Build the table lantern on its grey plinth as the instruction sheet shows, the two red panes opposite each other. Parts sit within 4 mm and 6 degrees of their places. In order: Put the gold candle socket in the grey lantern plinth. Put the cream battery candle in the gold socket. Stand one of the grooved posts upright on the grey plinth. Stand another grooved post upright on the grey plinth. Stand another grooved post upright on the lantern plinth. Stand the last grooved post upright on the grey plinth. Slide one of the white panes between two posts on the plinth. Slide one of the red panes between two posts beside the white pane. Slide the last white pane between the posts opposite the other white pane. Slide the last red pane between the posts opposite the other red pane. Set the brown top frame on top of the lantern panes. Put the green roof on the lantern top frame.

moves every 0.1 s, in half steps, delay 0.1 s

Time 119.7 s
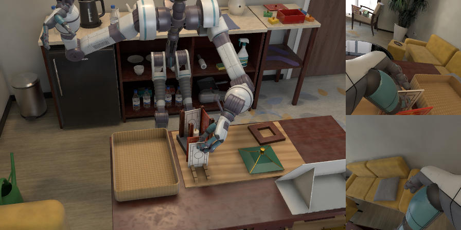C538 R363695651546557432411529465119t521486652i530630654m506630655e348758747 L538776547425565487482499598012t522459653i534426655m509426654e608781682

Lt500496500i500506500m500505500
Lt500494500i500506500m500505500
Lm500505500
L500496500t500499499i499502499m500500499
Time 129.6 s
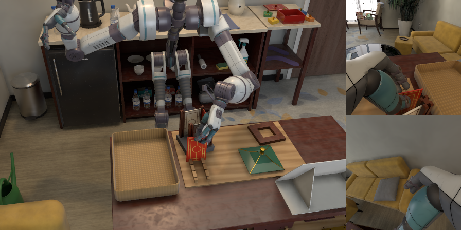C538 R363695651546557432411529465119t521486652i530630654m506630655e348758747 L536774558443582491482499598014t522460653i533425655m509425654e614775681

hold
L500502500t500499500i500502500m500502500
L500502500t500496500i500506500m500505500
hold
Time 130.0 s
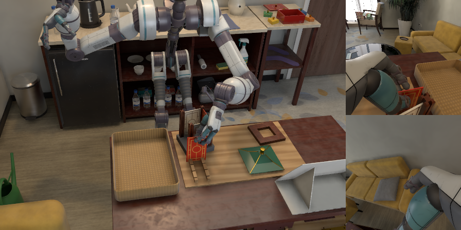C538 R363695651546557432411529465119t521486652i530630654m506630655e348758747 L536775558443582490482499598012t522459653i533427655m509426654e614776682

Lt500496500i500506499m500505500
Lt500497500i500506499m500505500
Lt500497500i500504500m500505500
Lt500501500i500499500m501500500
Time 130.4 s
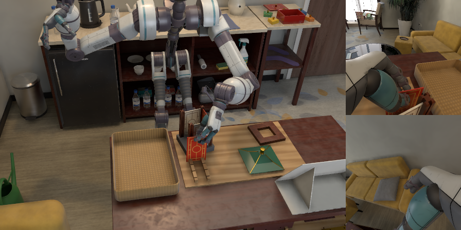C538 R363695651546557432411529465119t521486652i530630654m506630655e348758747 L536775558443582490482499598002t522455653i534434654m509433655e614776682

Lt501491497i499503498m500503497
Lt502481493i498507496m499507495
Lt503476490i498511495m499511494
L500496500t503478491m499510495
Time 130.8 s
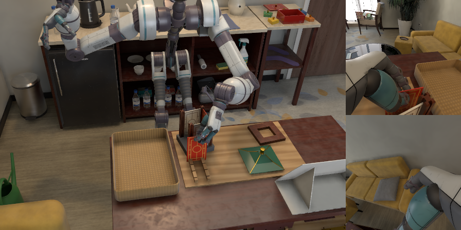C538 R363695651546557432411529465119t521486652i530630654m506630655e348758747 L536775558443582490482499598000t522452652i533434654m509434653e614776682

L500478500
L500460500i497510496
L500448500
L500452500500502500500
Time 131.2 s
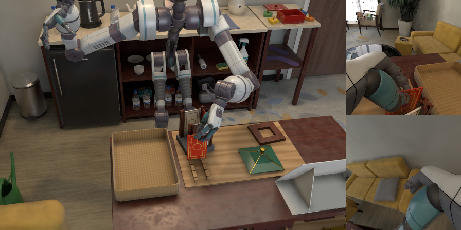C538 R363695651546557432411529465119t521486652i530630654m506630655e348758747 L536771558443582490482499598000t522452652i534434654m509434653e614775681

L500470500
L500488500
hold
hold
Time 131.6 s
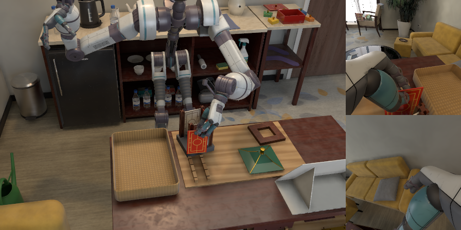C538 R363695651546557432411529465119t521486652i530630654m506630655e348758747 L536765558443582491483499599000t522452652i533434654m509434653e614772679

hold
L500480500
L500458500
L500432500e507464478
L498420501
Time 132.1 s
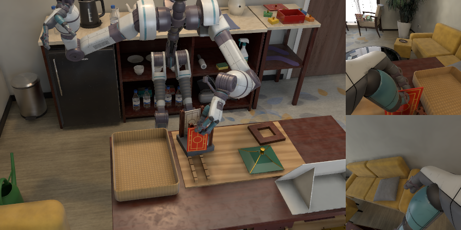C538 R363695651546557432411529465119t521486652i530630654m506630655e348758747 L536760558443582491483499599000t522452652i533434654m509434653e614770677

L500400500500504500500
L500390500501512502500
L503388498501524502500
L502392496499534503500
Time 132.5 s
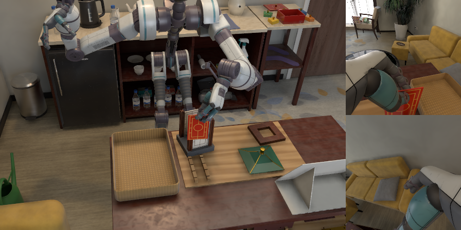C538 R363695651546557432411529465119t521486652i530630654m506630655e348758747 L536740558442581494488499599000t522452652i533434654m509434653e614760671

L501400497499540503500
L499410498501542504500
L497414499501542504500
L496420501501540504500
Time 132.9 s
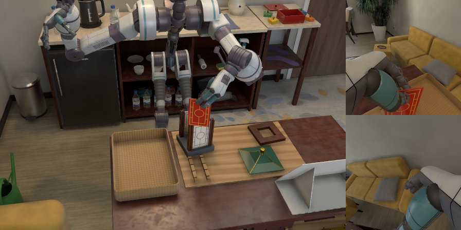C538 R363695651546557432411529465119t521486652i530630654m506630655e348758747 L536720558441580510516499599000t522452652i533434654m509434653e611746663

L493422505499540503500
L490426510499540503500
L485428517501540504500
L481436525501540504500e469432476
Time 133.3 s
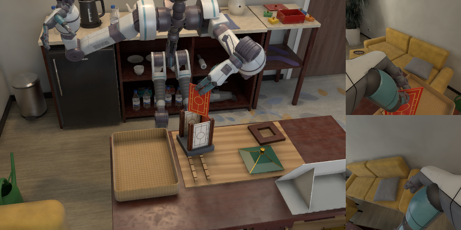C538 R363695651546558432411529465119t521486652i530630654m506630655e348758747 L535705560444579526543500590000t522452652i533434654m509434653e605732656

L472452537499542503500e483438485
L467470547499542503500e499450496
L464500554501540504500e507474500
L466530553501540504500e509496503
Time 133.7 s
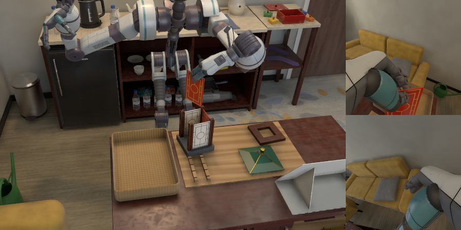C538 R363695651546557432411529465119t521486652i530630654m506630655e348758747 L529696569452577541567502574000t522451652i533434654m509434653e601720653

L472558541501540504500e501510502
L478574528502538503500e494512499
L485576513502532503500e488510496
L490572507501528502500e488504496
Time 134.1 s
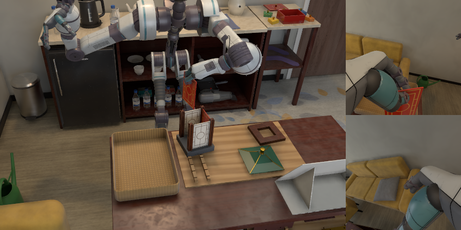C538 R363695651546558432411529465119t521486652i530630654m506630655e348758747 L524707577462576553584504554000t522451652i533434654m509434653e601720653

L495556503501520502500e491500497
L498546501500514500500
L500532500500508500500
L500522500500506500500
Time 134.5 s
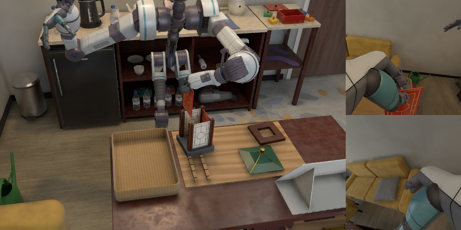C538 R363695651546557432411529465119t521486652i530630654m506630655e348758747 L523718578469576557590505543000t522451652i533434654m509434653e599721653

L500516500
L500514500500502500500
L500512500
L500510500
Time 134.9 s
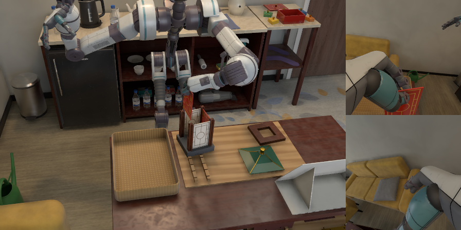C538 R363695651546557432411529465119t521486652i530630654m506630655e348758747 L524721578470576558591505541000t522451652i533434654m509434653e598723652

L500506500
L500504500t502480492i498512495m499509496
hold
hold
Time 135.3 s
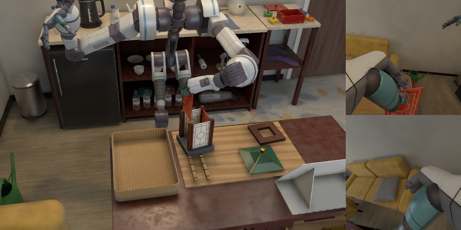C538 R363695651546557432411529465119t521486652i530630654m506630655e348758747 L524723578470576558591505541000t522452652i534434654m509433654e598723653

L497506499
L496514501
L497518499497498499500
L500516500
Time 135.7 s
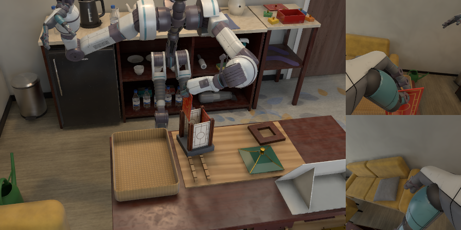C538 R363695651546557432411529465119t521486652i530630654m506630655e348758747 L523724578470576558591505541000t522452652i534435654m510433654e598724653

L503510498500500500500
L504506495
L501506494500500500500
L498510501497500499500
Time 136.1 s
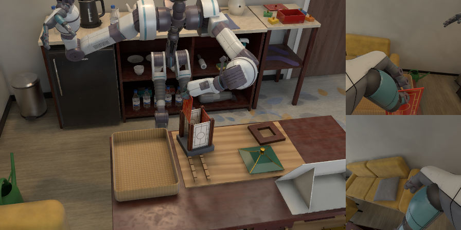C538 R363695651546557432411529465119t521486652i530630654m506630655e348758747 L524726577470576557591505541000t522452652i534435654m510433654e598726653

L497514509494500499500
L497512514493500497500
L497506509
L498502504497500499500
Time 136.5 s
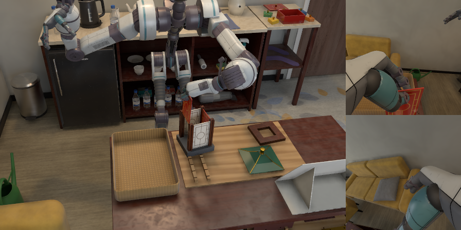C538 R363695651546557432411529465119t521486652i530630654m506630655e348758747 L523729579471578555591506541000t522452652i534435654m510433654e600728654

hold
L500500500
hold
hold
L499516503498496497500t502482493i497510496
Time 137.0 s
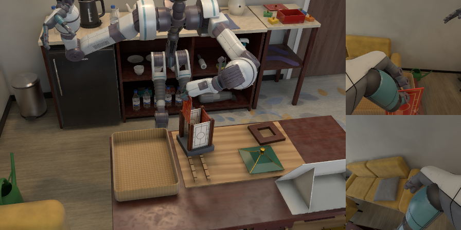C538 R363695651546557432411529465119t521486652i530630654m506630655e348758747 L523729579471579554591506541000t522452652i534435654m510433654e601729654

L497534507494492495500t502485495i497509497m498508497
L500554507494492495500t502487496i497507497m499507497e530532518
L502562503t502489496i498507497m499506497e521532517
L503568501t502489497m500504498
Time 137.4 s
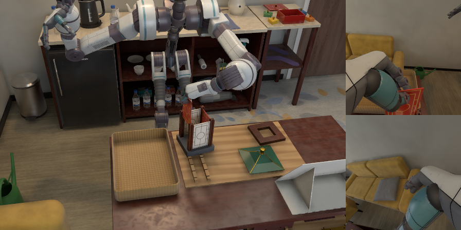C538 R363695651546557432411529465119t521486652i530630654m506630655e348758747 L522735580471581551590504544000t522452652i533435654m509434654e604732656

L497572499t502490497i499506498
L499568498i499505498
L500568500t501491497
L501566502m499504498
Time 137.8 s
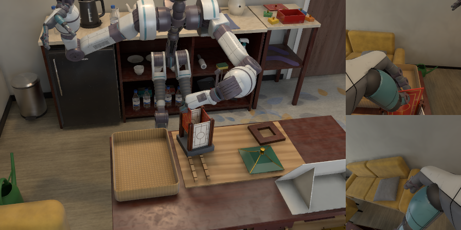C538 R363695651546557432411529465119t521486652i530630654m506630655e348758747 L522749580471581550589504544000t522453652i534435654m509433654e605740659

L500566500
L500558500e504524509
L500550500i499505498
L500534500
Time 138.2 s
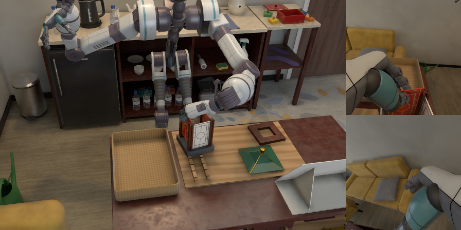C538 R363695651546557432411529465119t521486652i530630654m506630655e348758747 L522762580471581550589505544000t522453652i534435654m509433654e605746661

L500524500t502492497m500503498
L500512500
hold
L500502500
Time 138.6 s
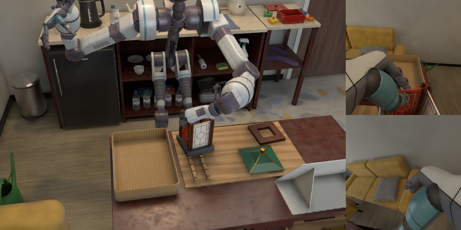C538 R363695651546557432411529465119t521486652i530630654m506630655e348758747 L522767580471581550589505545000t522453652i534435654m509433654e605749662

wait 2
Lt500496499i499502499m500502499
L500500500t499500500i500501500m500501500
L500498500t500501500i500499500m500499500
hold
L500496500t500501500i500499500m500499500
L500492500i500499500m500498500
L503472501497500499500t501503500i500497500m500497500
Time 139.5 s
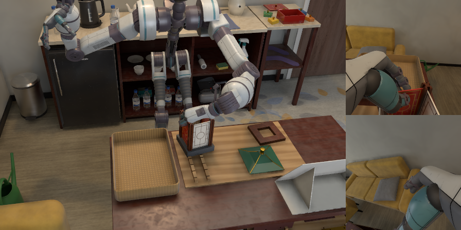C538 R363695651546557432411529465119t521486652i530630654m506630655e348758747 L522767580471581550589504545003t522455652i534433654m509432654e605748661

L507454503496500498500m500497500
L526444509491500497500t500503500i500494500m500496500
L547450516487502495500m500496500
L559462518485502493500t499501501i500496501e558480524
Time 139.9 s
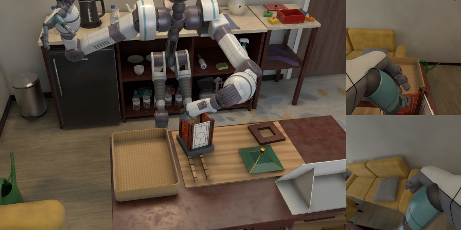C538 R363695651546557432411530465119t521486652i530630654m506630655e348758747 L526759581472584547590505544010t522458652i534428654m509427654e608746661

L555474516487500495500
L534488511492500496500
hold
hold
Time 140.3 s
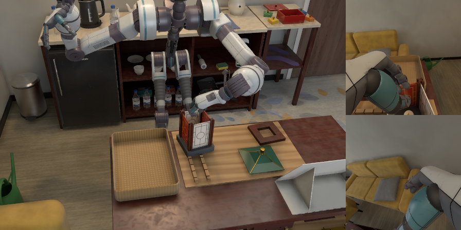C538 R363694651546557432411529465119t521486652i530630654m506630655e348758747 L535754583476589540590505544014t521459653i534425655m509425654e618743666

hold
hold
Lt500502500i500497500
Lt500513502i499484503m499507495
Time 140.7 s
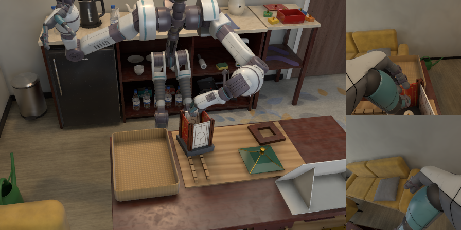C538 R363695651546557432411529465119t521486652i530630654m506630655e348758747 L535754583476588540590505543014t521459653i534425655m509425654e617743665

Lt499532503i497467503m498521471
Lt500541500i490455498m499519453
Lt501539496i491464495m500508453
Lt501525495i493480495m501501474
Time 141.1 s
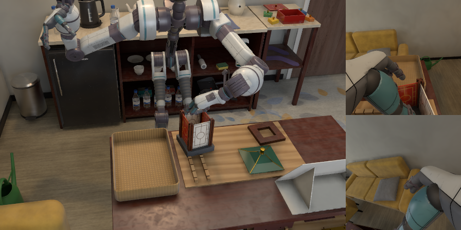C538 R363695651546557432411529465119t521486652i530630654m506630655e348758747 L535754583476588540590505543060t521495656i527383656m507447613e617743665

Lt500513497i496493497m501501490
Li498498499m501500495
Li499499500
hold
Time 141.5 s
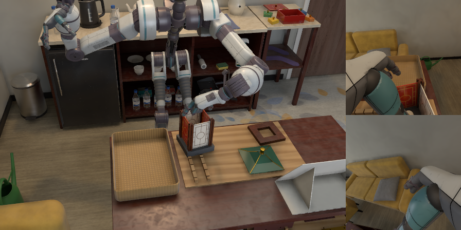C538 R363695651546557432411529465119t521486652i530630654m506630655e348758747 L535754583476588540590505543086t521514652i522370652m509446594e617743665

hold
hold
L525500507494500499500t500491502i499503501
L552502515488502496500t500487502i499507502
L580504525480502492500t500486501i500509502
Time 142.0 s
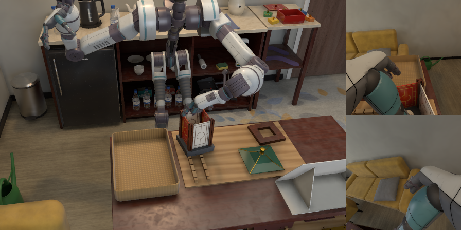C538 R363695651546557432411529465119t521486652i530630654m506630655e348758747 L536754583476589539590505543084t521512652i522371653m509445593e618743666

L594506530475502488500t500488500i500510501
L602506534469502487500t500490500i500510500e587502566
L602508534467502487500t500490500i500510500e587502574
L599506534467502487500t500490500i500510500e582502577
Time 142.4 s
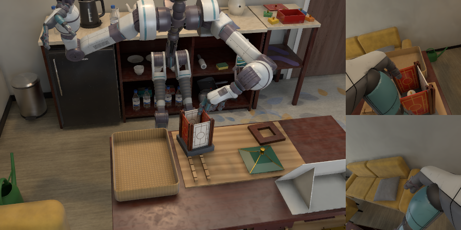C538 R363695651546557432411529465119t521486652i530630654m506630655e348758747 L554756588483596524591506541060t521495653i521385655m509445593e633744677

L595508532467504484500t500489500i500510500e575502577
L592508531467504484500t500490500i500510500
L589508531465504485500t500491500i500510500
L586508530467502487500t500499500i500510500
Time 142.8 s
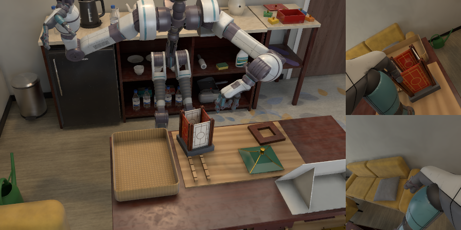C538 R363695651546557432411529465119t521486652i530630654m506630655e348758747 L573757594494600500592506538040t521482653i521398655m509445593e649745692

L585510531465502485500t500499500i500505500
L585514531465502485500t500501500
L585522531465504485500t500496499i500505499m500500498e556496602
L583530528465504485500t500499500i500502500m500500499
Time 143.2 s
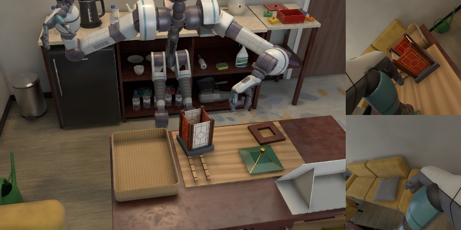C538 R363695651546557432411529465119t521486652i530630654m506630655e348758747 L591759599504597475594505535033t521479653i521406655m509446593e661746711

L580540528465502485500t500499500i500502500
L575556528465502485500t500499500i500499500m500500501
L570570527465502485500t500499500
L559584522465504485500
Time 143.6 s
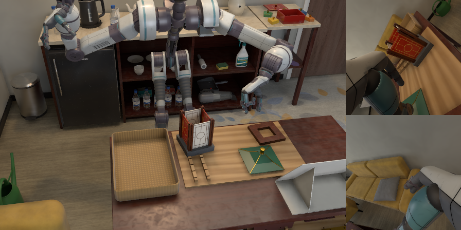C538 R363695651546557432411529465119t521486652i530630654m506630655e348758747 L608766604513587453595504532030t521477653i522408655m509446592e671745733

L547596519468504486500
L531600513472502488500e509502569
L518596509475502488500
L506580505480502492500
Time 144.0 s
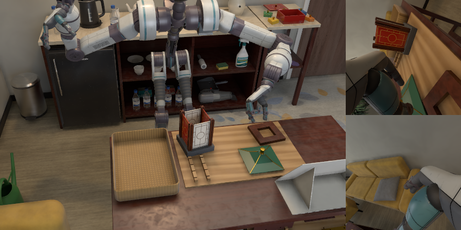C538 R363695651546557432411529465119t521486652i530630654m506630655e348758747 L618784607519573435595501530029t521476653i522408655m509446593e674746751

L501564504487502495500
L498534501491500497500
hold
hold
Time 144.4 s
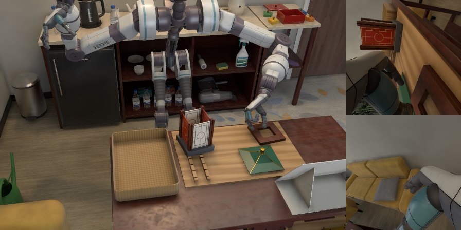C538 R363695651546557432411529465119t521486652i530630654m506630655e348758747 L619796607522565427596500529029t521476653i522408655m509446593e674749756

hold
hold
L500522500
L500544500503500501500t500498500i500502500
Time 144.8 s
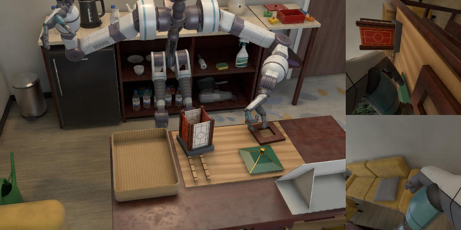C538 R363695651546557432411529465119t521486652i530630654m506630655e348758747 L619797607522564426596500529029t521476653i522408655m509446593e674749756

L500556500
L502544499t501491499i501509499m500500498
L500528500t500498500i500502500m499500500
Lt500494499i501506499m500500499
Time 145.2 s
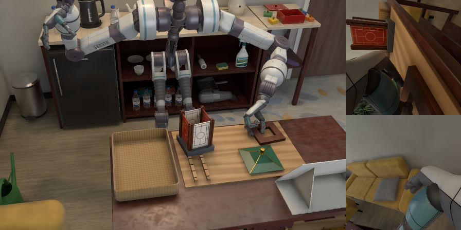C538 R363695651546557432411529465119t521486652i530630654m506630655e348758747 L619806607522565427596500529021t522471653i522413654m509446592e672752755

Lt499503500i499497500m500500501
Lt500501500i500500501
Lt500499500i500502500
Lt501488498i502512498m500500497
Lt500500501i500501500m500500501
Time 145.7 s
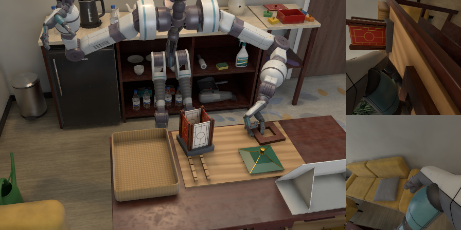C538 R363695651546557432411529465119t521486652i530630654m506630655e348758747 L619807607522565427596500529020t522470653i523414655m509446592e672753755

Lt500499500i500502500m500500501
Lt500490498i501510498m500500499
Lt502481495i503519495m500501496
Lt501478494i503521494
L500498500t501478494i503522494m500500496
L500484500m500500496
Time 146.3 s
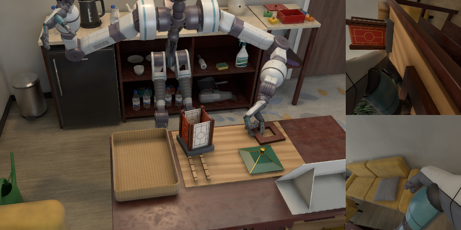C538 R363695651546557432411529465119t521486652i530630654m506630655e348758747 L619807607522565427596500529016t522468652i523416654m509447589e672753755

L500470500m500500496
L500460500t502478494m500500496
L498464501
L498476501m500500496
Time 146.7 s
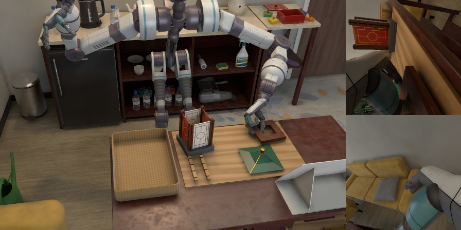C538 R363695651546557432411529465119t521486652i530630654m506630655e348758747 L619802607522565427596500529016t522468653i523417654m509446584e673751755

L501490502
hold
Lt499478494m500498498
hold
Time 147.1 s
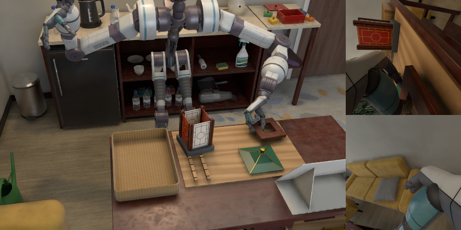C538 R363695651546557432411529465119t521486652i530630654m506630655e348758747 L619799607522565427596500529016t523468653i523417654m509446580e673750756

L500486500
L500466500
L497442499499498498500
L492426498
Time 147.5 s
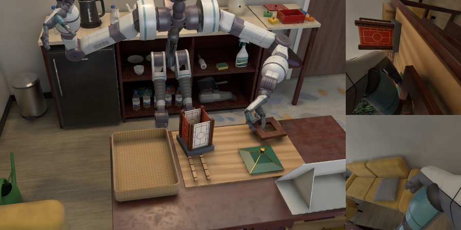C538 R363695651546557432411529465119t521486652i530630654m506630655e348758747 L619797607522565427596500529018t523468653i523417654m509444579e674749756

L481412496
L470398492501500497500
L453398489
L435404484501498497500
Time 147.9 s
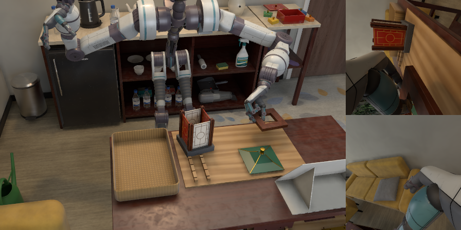C538 R363695651546557432411529465119t521486652i530630654m506630655e348758747 L616780606523565427596500530018t523468653i523417654m509444579e675745753

L420418480
L408430476
L399444473499498498500e466530405
L393456472e457534399
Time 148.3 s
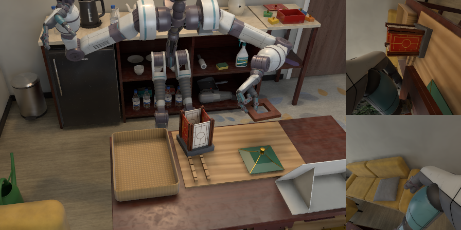C538 R363695651546558432411529465119t521486652i530630654m506630655e348758747 L601763603524565427595499530018t523468653i523417654m509444579e671750740

L389466472501498497500
L386472472
L386474472499498498500
L386474472498498497500
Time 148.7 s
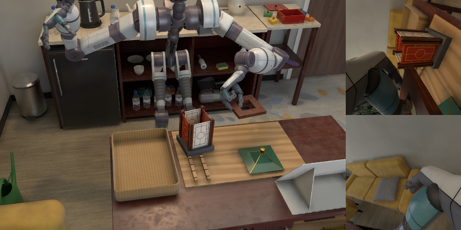C538 R363695651546558432411529465119t521486652i530630654m506630655e348758747 L579756597526564428595498532018t523468653i523417654m509444579e661757719

L387474473
L387474473
L389476472501498497500
L386478472
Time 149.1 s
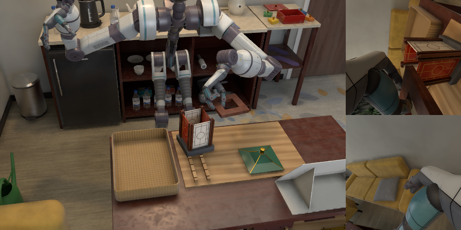C538 R363695651546558432411529465119t521486652i530630654m506630655e348758747 L557751591527564428594497533018t523468653i523417654m509444579e646761699

L389480472
L395486475
R500500500500500500500 L408494479499500498500
L423502483
